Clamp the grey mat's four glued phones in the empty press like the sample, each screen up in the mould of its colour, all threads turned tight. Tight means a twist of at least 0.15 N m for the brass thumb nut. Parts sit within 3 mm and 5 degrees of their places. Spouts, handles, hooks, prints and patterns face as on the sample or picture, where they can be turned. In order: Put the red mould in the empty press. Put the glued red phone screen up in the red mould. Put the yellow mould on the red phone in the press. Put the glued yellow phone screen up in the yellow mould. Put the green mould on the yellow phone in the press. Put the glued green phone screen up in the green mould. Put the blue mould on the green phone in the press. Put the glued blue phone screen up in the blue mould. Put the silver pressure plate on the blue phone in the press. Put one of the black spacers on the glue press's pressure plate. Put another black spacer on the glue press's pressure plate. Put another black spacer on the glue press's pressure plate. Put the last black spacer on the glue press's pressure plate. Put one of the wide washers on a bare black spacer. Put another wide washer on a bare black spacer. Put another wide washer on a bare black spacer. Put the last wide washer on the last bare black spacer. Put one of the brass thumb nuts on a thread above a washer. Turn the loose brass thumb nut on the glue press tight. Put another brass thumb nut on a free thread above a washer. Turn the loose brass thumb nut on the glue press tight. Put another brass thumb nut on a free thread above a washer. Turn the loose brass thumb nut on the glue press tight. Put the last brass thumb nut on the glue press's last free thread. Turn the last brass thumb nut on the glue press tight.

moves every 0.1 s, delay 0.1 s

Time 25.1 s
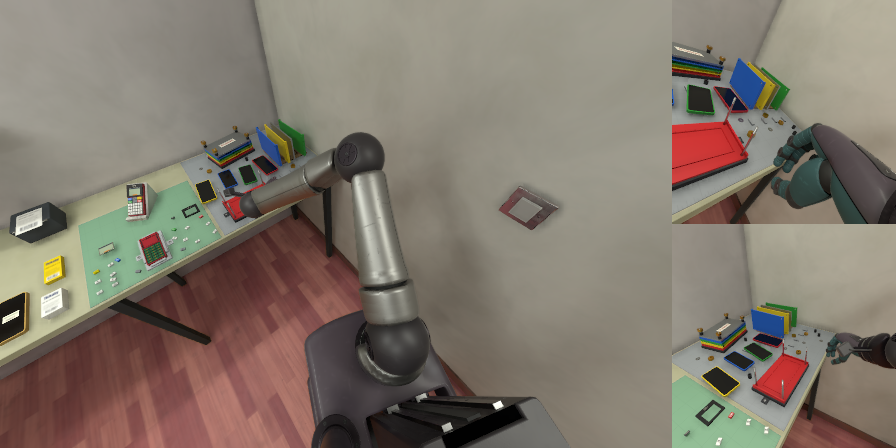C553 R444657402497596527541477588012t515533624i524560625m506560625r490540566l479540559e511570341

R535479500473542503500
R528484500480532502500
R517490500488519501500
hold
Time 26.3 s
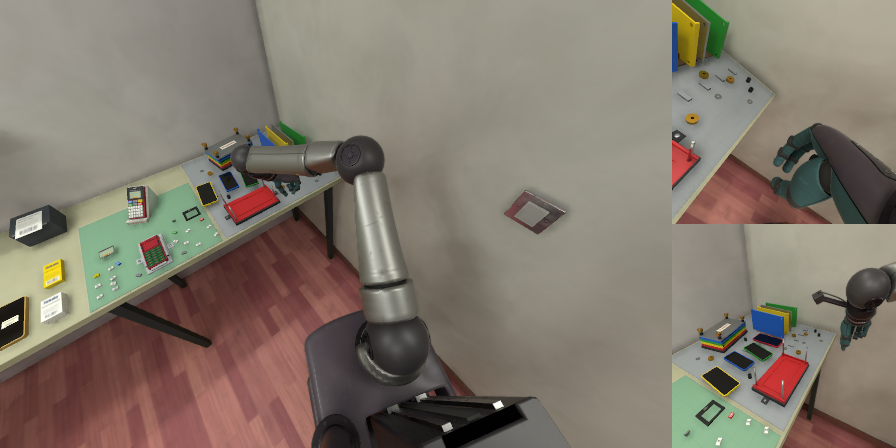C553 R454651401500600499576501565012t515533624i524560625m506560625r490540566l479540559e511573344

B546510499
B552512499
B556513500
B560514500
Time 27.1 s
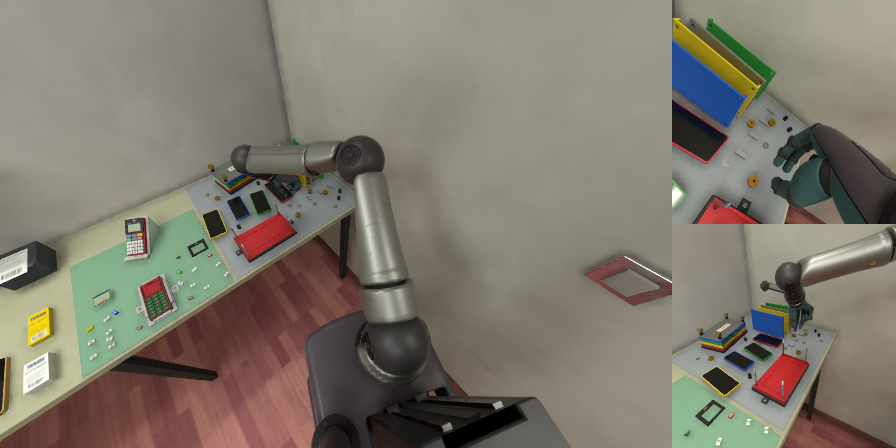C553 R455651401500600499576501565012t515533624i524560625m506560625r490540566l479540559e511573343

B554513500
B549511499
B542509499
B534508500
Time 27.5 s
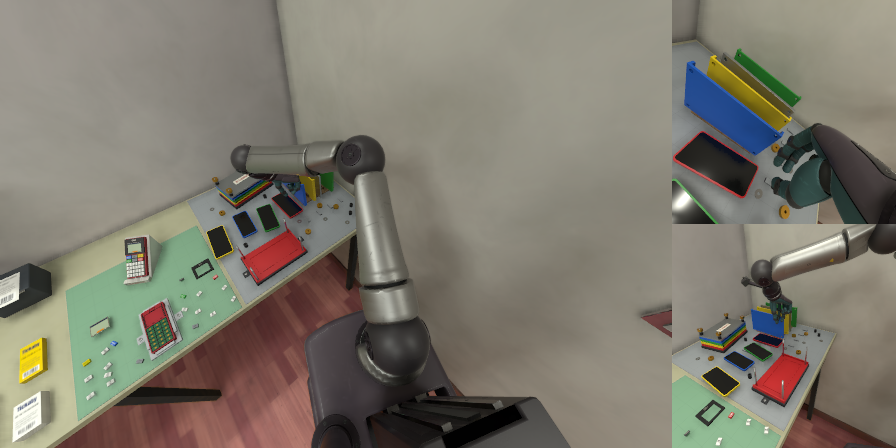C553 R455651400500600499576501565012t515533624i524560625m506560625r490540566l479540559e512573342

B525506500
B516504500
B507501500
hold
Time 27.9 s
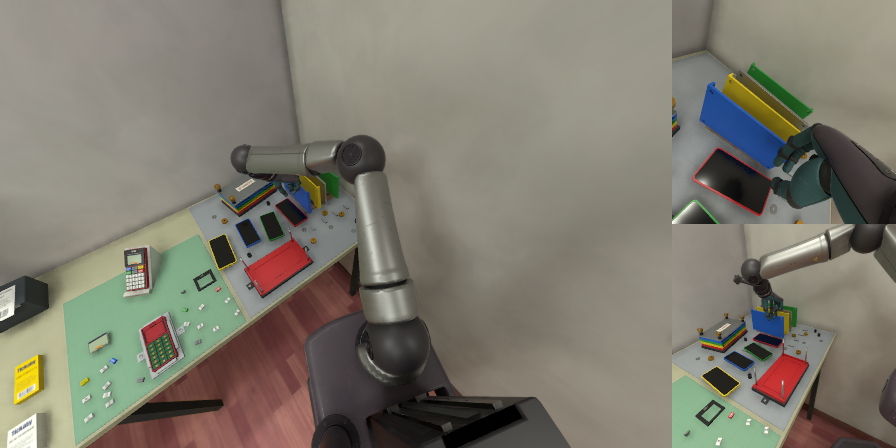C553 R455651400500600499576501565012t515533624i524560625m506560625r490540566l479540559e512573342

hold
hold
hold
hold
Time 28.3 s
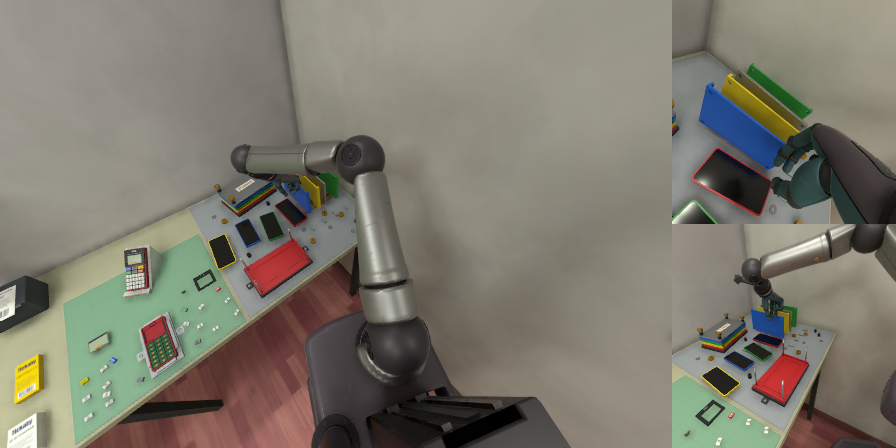C553 R455651401500600499576501565012t515533624i524560625m506560625r490540566l479540559e511573343

hold
hold
R497508501501500500500t500492500i500509500m500509500
R492519503501499499500
R487535504502499498500
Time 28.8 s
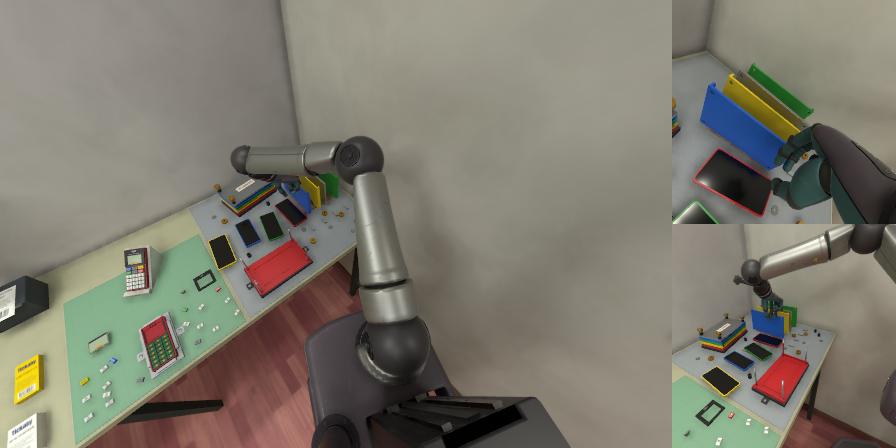C553 R453653401500600500576500565023t515528624i524566625m506567625r490540566l479540559e510575344

R486545505502499498500
R490551505
R495550505t500499500
R499542503501500500500
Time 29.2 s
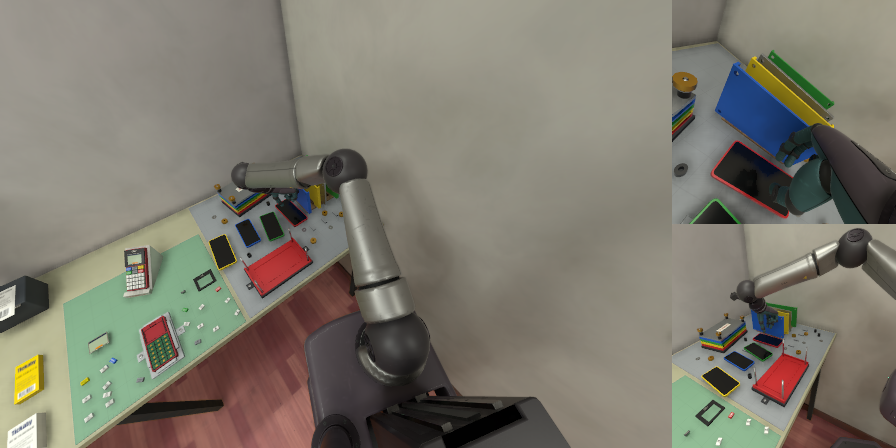C553 R449670403502600501575497566029t515525624i524569625m506569625r490540566l479540559e503585347

R501532502
R501520501
R501512500
hold
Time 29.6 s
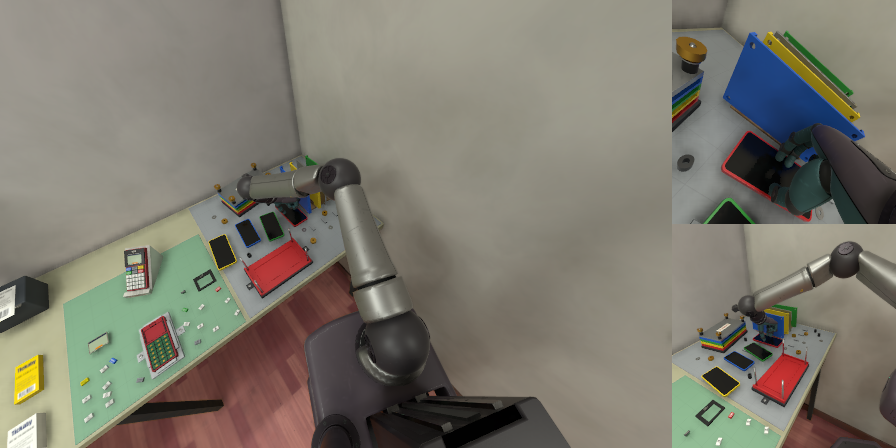C553 R449680404502600502575497566029t515525624i524569625m506569625r490540566l479540559e501591348

hold
R501500499
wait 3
R502501500498500502500
R502502499
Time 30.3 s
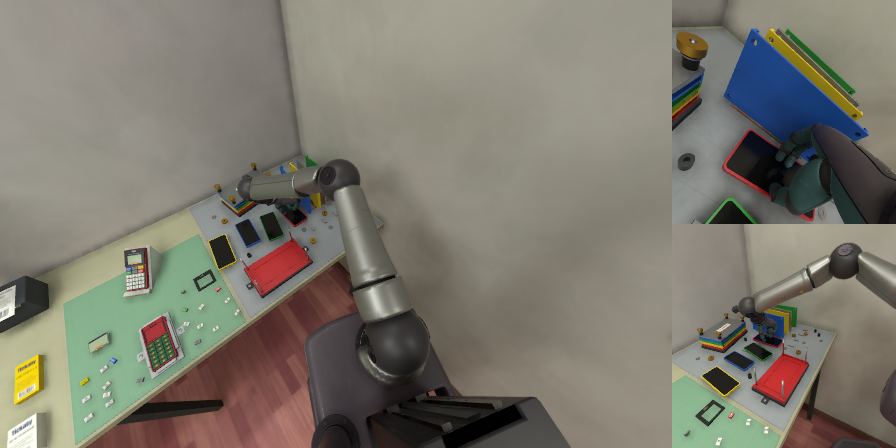C553 R449680404502600502575498566029t515525624i524569625m506569625r490540566l479540559e501591349

R502501498t501499500
R501501496499501501500
R501501493
R501501491500502500500
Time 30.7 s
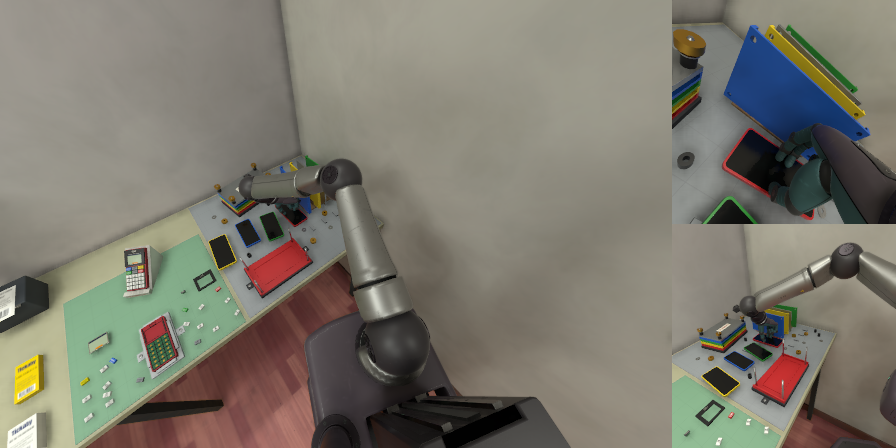C553 R449680404500600500576500565029t516526624i524569625m506569625r490540566l479540559e502591349

R502501488500503500500t499498501
R502501488500503500500i499500500m501500500
R502501488500503500500
R502501490t499501499
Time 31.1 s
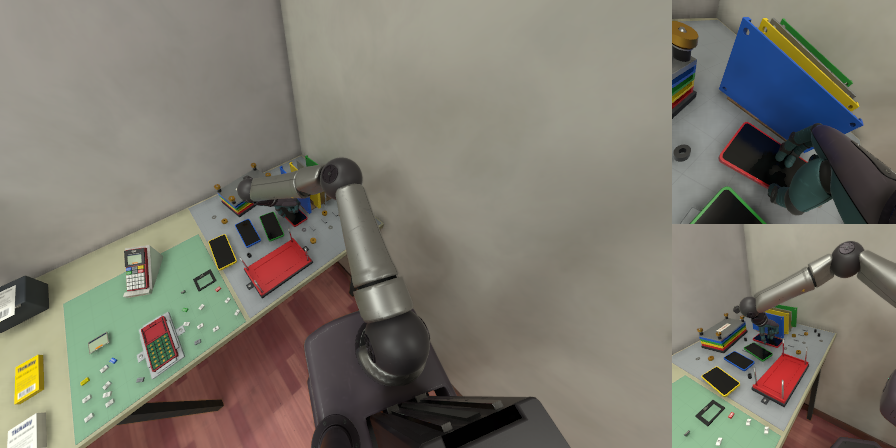C553 R449680400500600500578500563031t515524625i524569625m507569625r490540566l479540559e502590349

Rt500501499
Ri500499501
hold
Rm499500500
hold
R501498499
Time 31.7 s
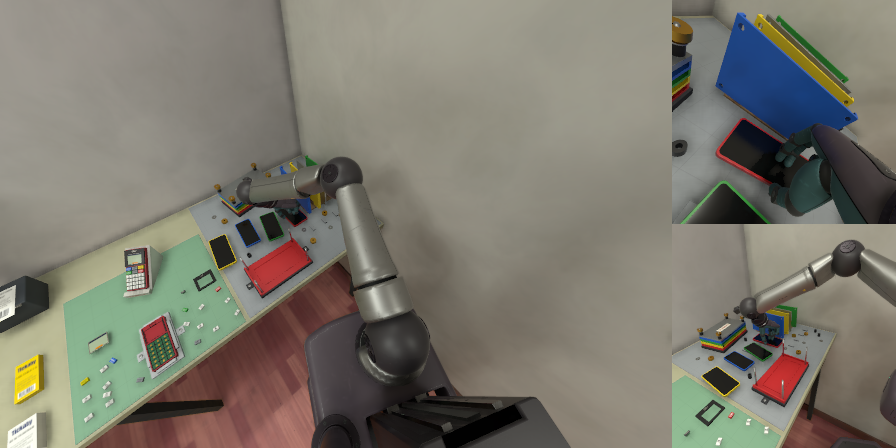C553 R449680399500600501578499562029t515525624i524569626m506569625r490540566l479540559e502589348

R500496498499499501500
R497492496i500499499
R493489495i500500499
R492490495
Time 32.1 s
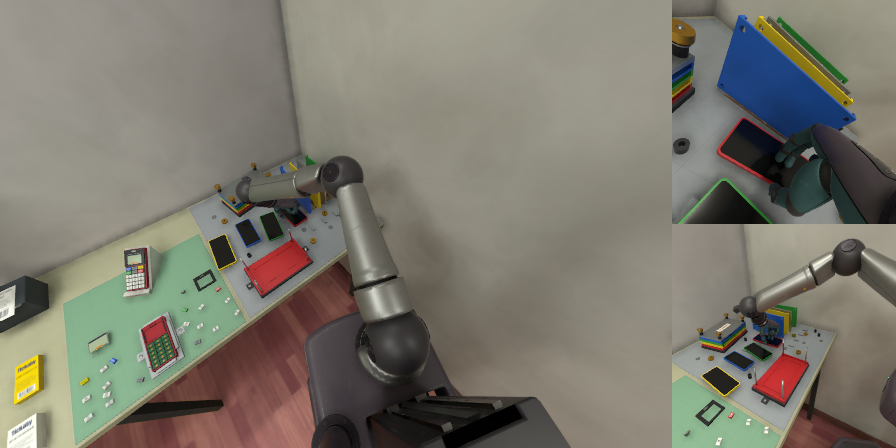C553 R448678398500600500578500563029t515525624i523568625m506569625r490540566l479540559e502588348

R495493497
hold
R501498499
hold
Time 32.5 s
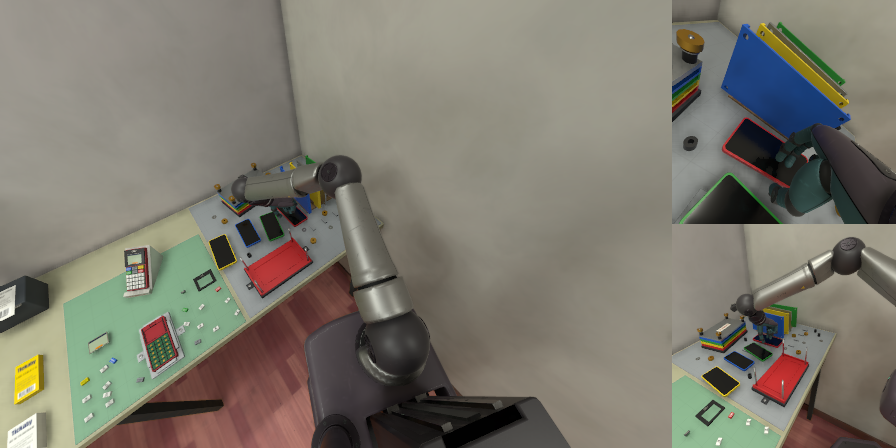C553 R447677397500600500578500563029t515525624i524568625m506569625r490540566l479540559e501588347

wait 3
R501500499
hold
hold
R501499499t504502501i501505501m500501500
Rt527514498i502524500m501514504r500499505l500499501
Rt547534486i503547492m500541503r499507532l499500516
Rt548552469i502562478m499569487r494547553l492520540
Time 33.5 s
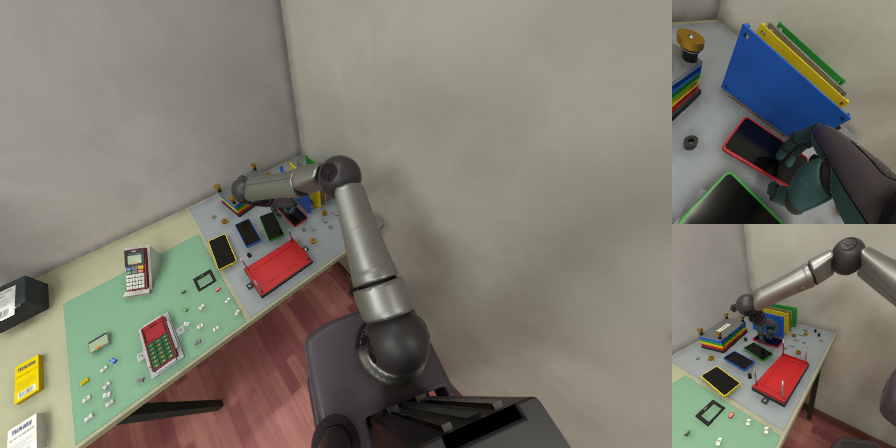C553 R447677397500600500578500563034t530531624i525582626m506577628r490539569l479539560e501588347

Rt523560457i501548476m498566476r493592535l483563538
Rt495552460i500525483m498543475r494593504l480578513
Rt486531475i500510491m499520484l484562489
Rt489512491i500502498m499509492r500517490l494527485
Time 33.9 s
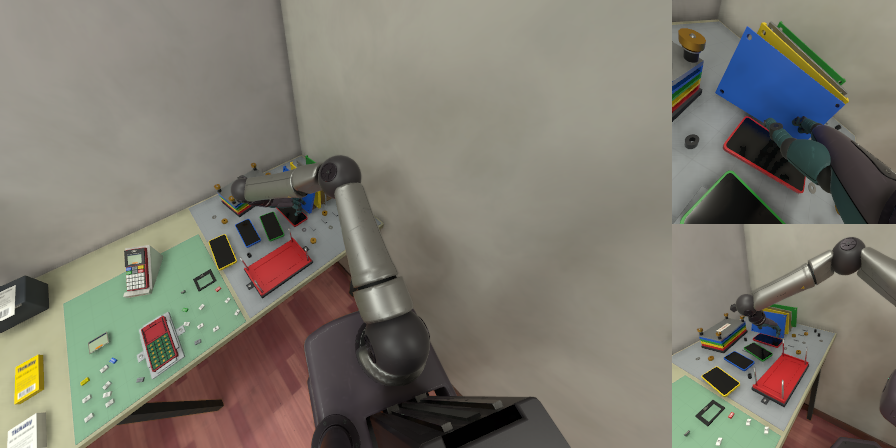C553 R446677397500600500578501563028t565597578i527638603m505642612r483629610l461604600e501588347

Rt496497506i501494506m500487508r501495504l498506495
Rt494488514i502482514m500429512r503452517l503478513
Rt486481518i502478516m501398478r506409493l514435508
Rt478479516i502483511m501415445r506412454l520421475
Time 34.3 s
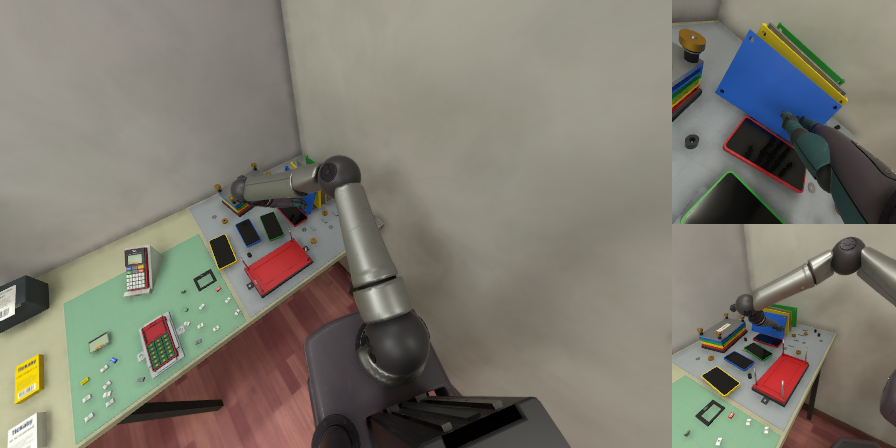C553 R447677397500600500578500563005t554596584i528629611m504603626r485610619l459607598e501588347

Rt481485509i501490505m501461445r503447442l515442456
Rt489494502i500491504m500494473r501487458l508480458
Rm500500493l503500481
Rt499499499m500501495r500501494l501501493
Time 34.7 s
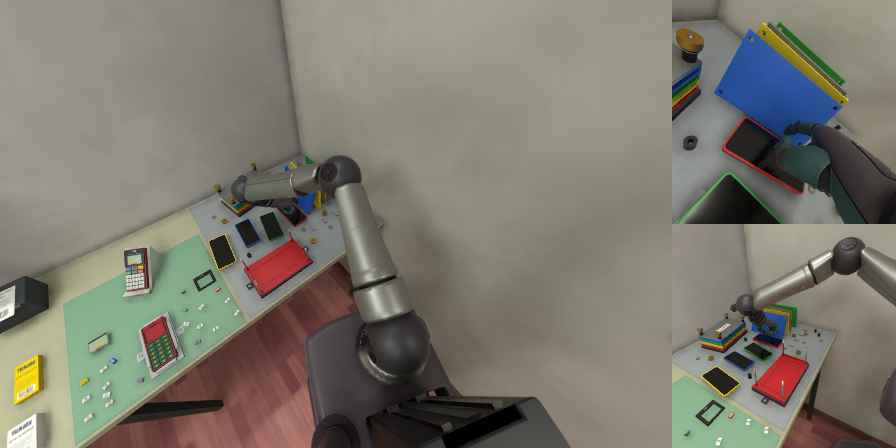C553 R447677397500600500578500563000t533579595i529613620m505539569r490537563l478536559e501588347

R501493499l500501497
R501483499
R501468500
R501453501
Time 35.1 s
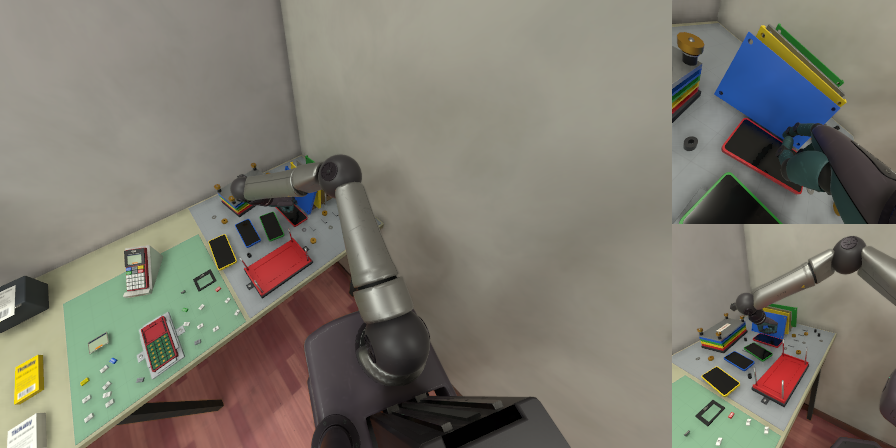C553 R447674397500600500578500563000t533578595i529610621m505540564r490538559l478538555e502585347

R502444506502500497500
R504441513506499492500
R507447523512499485500
R510454532519498479500
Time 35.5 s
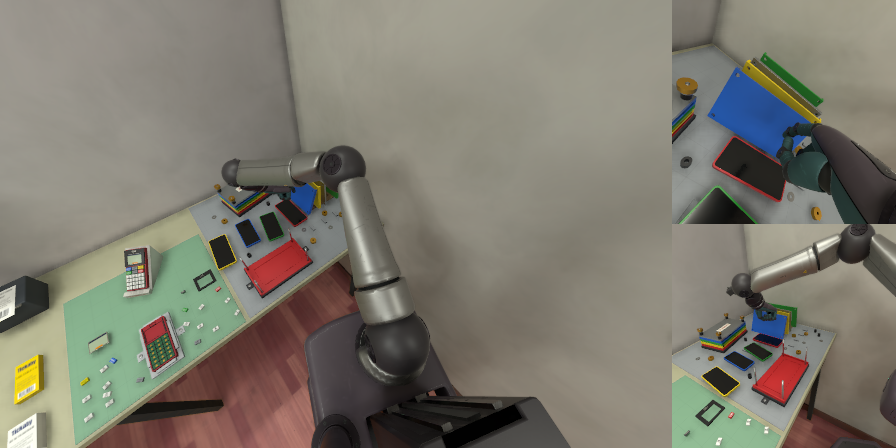C553 R447655400505600504577493563000t533578595i529610621m505540564r490538559l478538555e500577342

R513462539523497474500
R515466543526497471500
R514472540524497472500
R512478533521498477500
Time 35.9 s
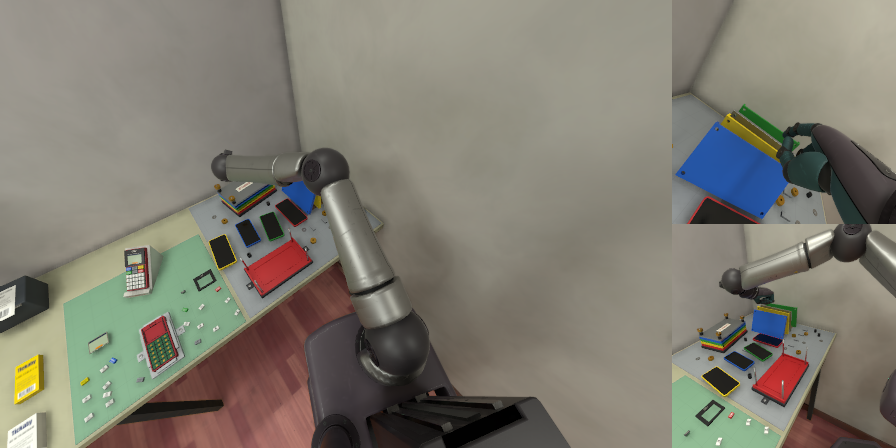C553 R453641415535589531567454558000t533578595i529610621m505540564r490538559l478538555e490580339

R509485522515498484500
R505492511
hold
hold
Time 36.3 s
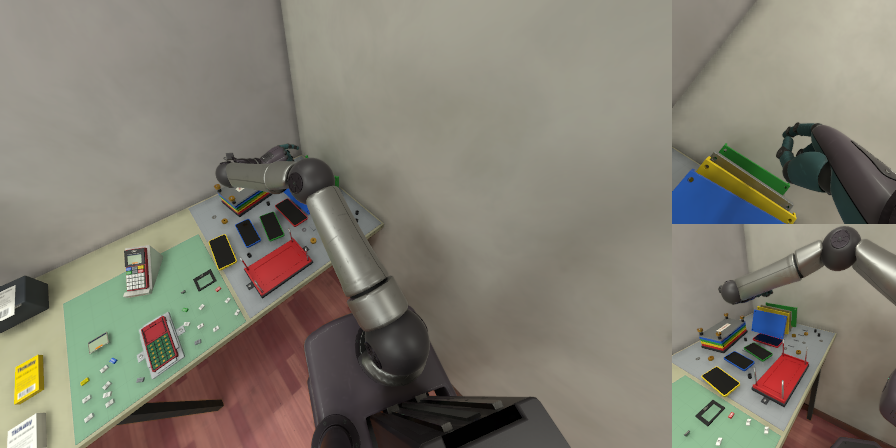C553 R456635423549575545555434551000t533578595i529610621m505540564r490538559l478538555e486583338

hold
hold
Rt500494508i499499501m500499504
Rt497473523i498498502m500501525r500500501
Rt490438532i496497503m500526553r500501503l501500501
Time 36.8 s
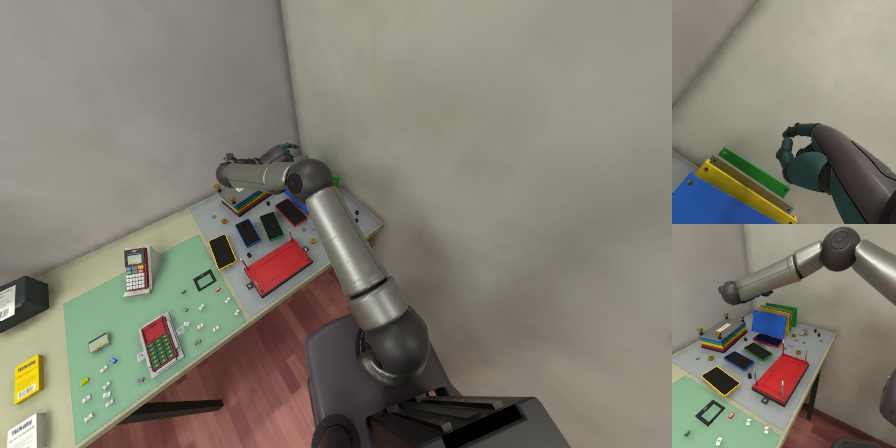C553 R456635423549575545555433550000t532572603i528609622m505538571r490538559l478538555e486583338

Rt485423522i496496502m501559555r500500503l501501503
Rt486437508m501558536r500502505
Rt490461496m501543510r500501504l501500502
Rm500520500l501500502
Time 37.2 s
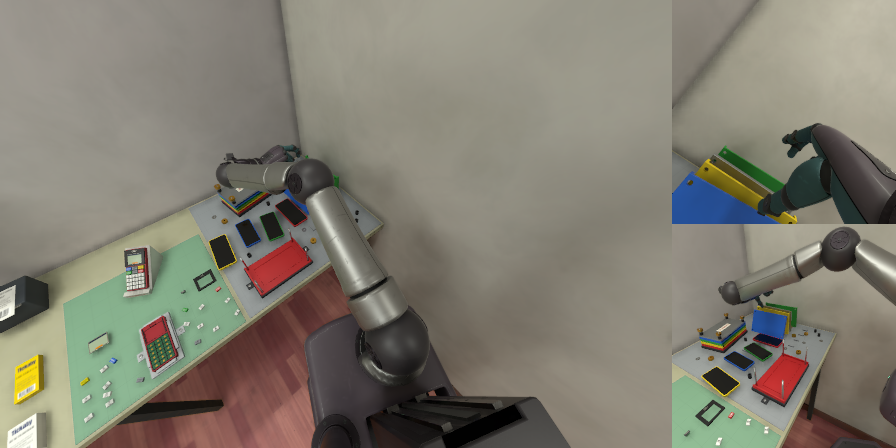C553 R456636423549575545555434550089t517495625i524602626m506596626r490539564l479538558e486583338

hold
Rr500501501
Rr500501501l500501501
R502499500t500511502i500496500m500493500
R502502500t500516502i500491500m500488500
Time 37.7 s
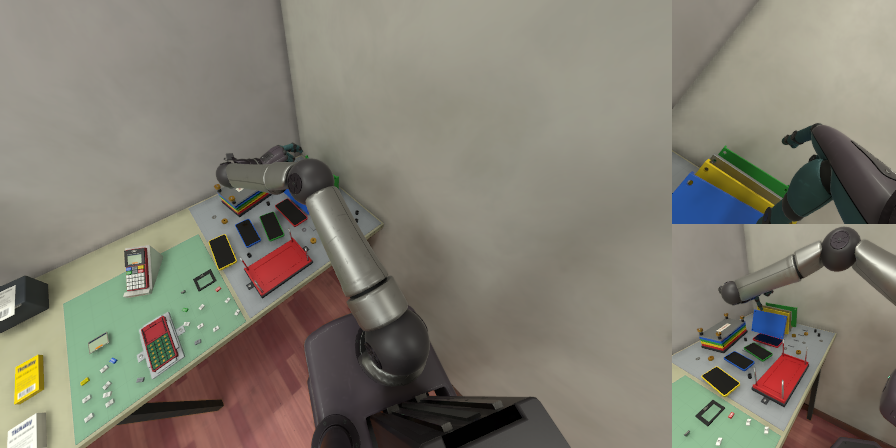C553 R456636423549575545555434550096t515489623i524600626m506605625r490540566l479539559e486583338

R503505500t500515501m500488500
R503510500t500510500m500488500
R504513501t500509500i500494499m500488500
R504515501t500512500i500491500m500488500
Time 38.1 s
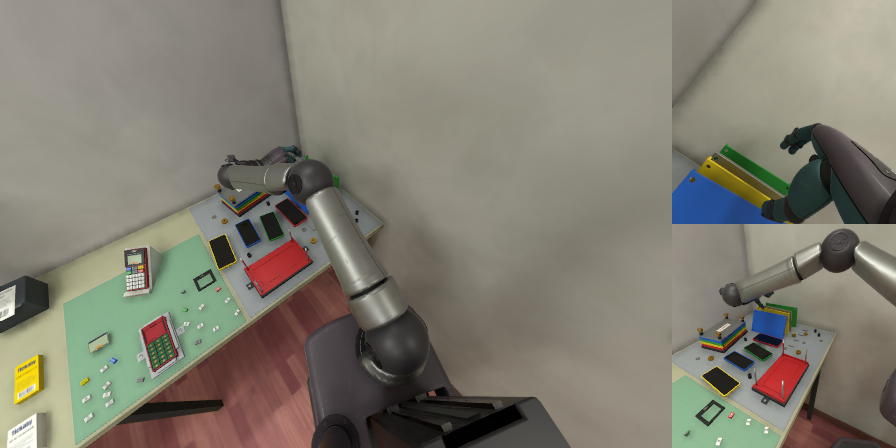C553 R456639424549575545555434550069t515506625i524591626m506589625r490540566l479539560e486585339

R504516501t500512500i500490500m500488500
R503516501i500490500m500490500
R503516502t500502500i500490500m500495500
R503516502t500502500i500495500m500496500
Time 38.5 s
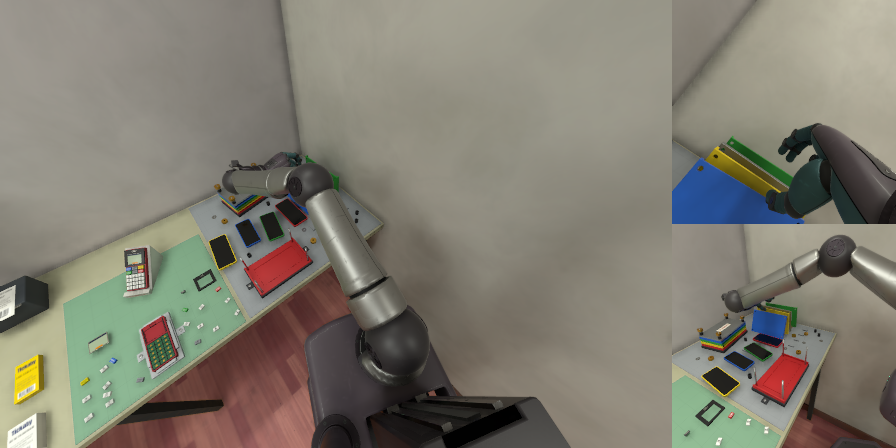C553 R457645425549575545555433550045t515517625i524578626m506576626r490540566l479539560e485588340

R503516501t500500499i500499499
R504516501t500506499i500498499m500496499r500500498l500500499
R504516501t500500499m500499500r499500500l501500500
R504516502t500504500i500496500m500498500r500500499l500500499
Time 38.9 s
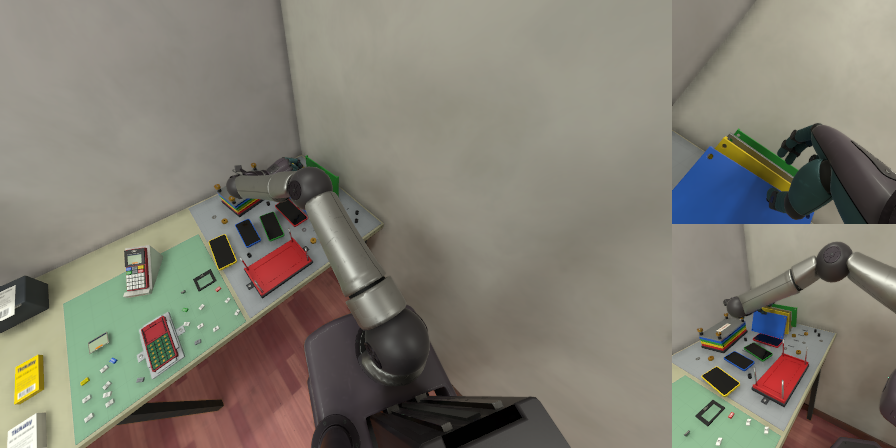C553 R458651425549575545555433550039t515520624i524575625m506573625r490540565l479539559e485591341

R504516501t500499500i500499500m501501500r500500501l500500501
R503512501
R503508501i500501500
R502505500m500501500
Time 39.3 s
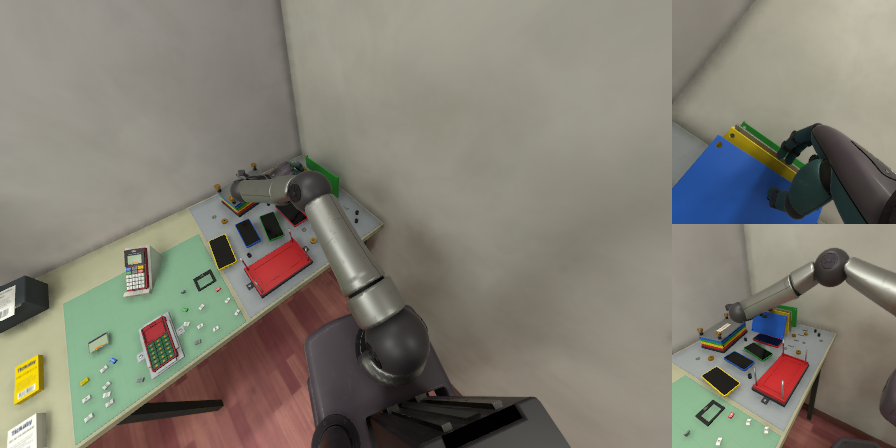C553 R459656426549575545555434550039t515520624i524574625m507574625r490540566l478539560e485594342

hold
hold
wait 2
R501501499501499499500
R501504499502499498500
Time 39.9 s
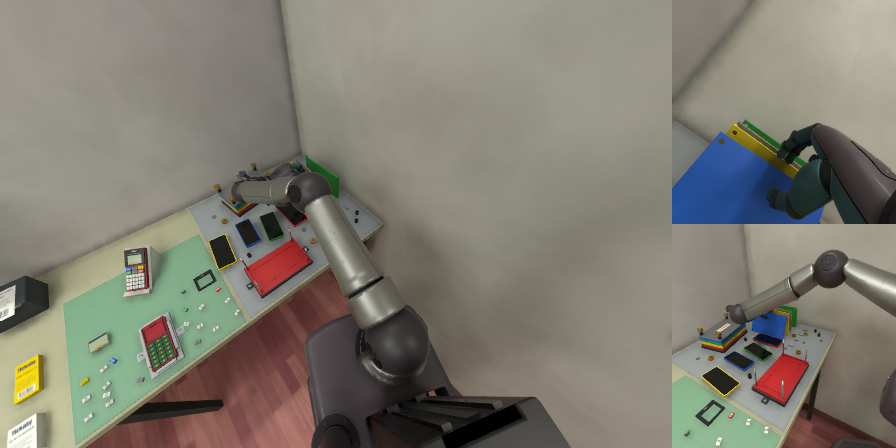C553 R459656426549575545555433550040t515519624i524574625m507574625r490540566l478539560e484595342

R500506498
R500506499502500498500
R501506499
R502506499
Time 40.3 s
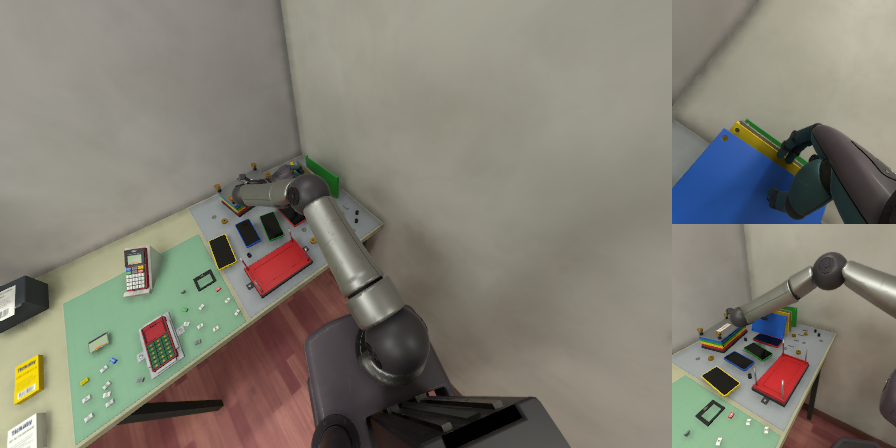C553 R458658426551572547553431549040t515519624i524574625m507574625r490540566l478539560e483597342

R502506499
R502505499
R501505498
R499503497498500502500
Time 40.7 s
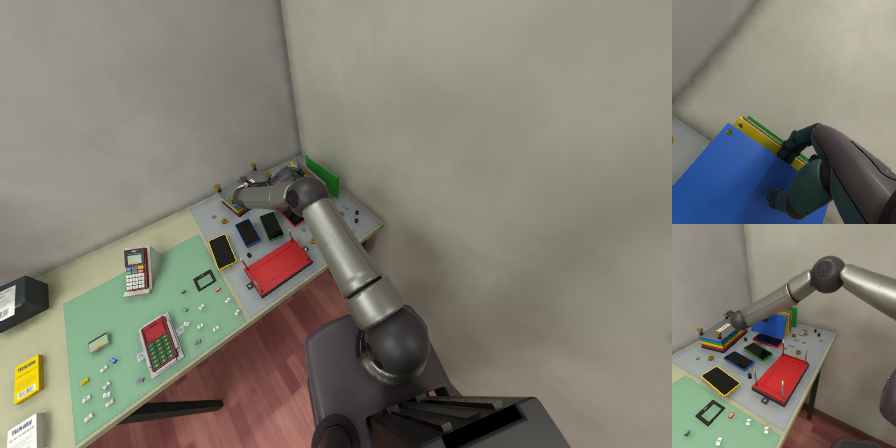C553 R458661426551572547553431549040t515519624i524574625m507574625r490540566l478539560e483599342

R499502497
R499501498498500502500
hold
R501499499
